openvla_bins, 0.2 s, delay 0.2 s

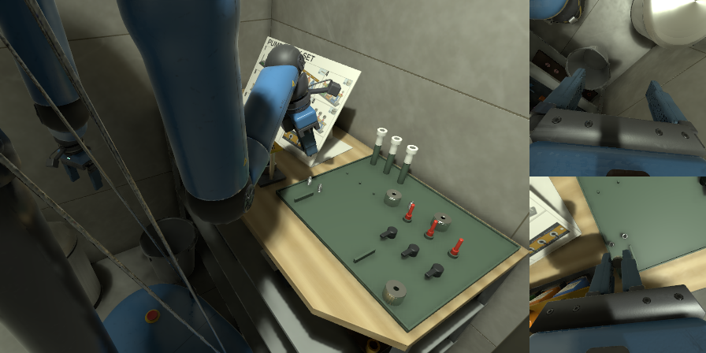R 108 -72 793, 31 68 66, 32 58 -75, 17. L -595 15 1075, -3 79 61, -92 -26 30, 94. Base. Camera 1290, 2 -79 -61

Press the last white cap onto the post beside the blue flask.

100 119 135 128 123 122 20 128 128 128 128 128 128 255 128 128 128
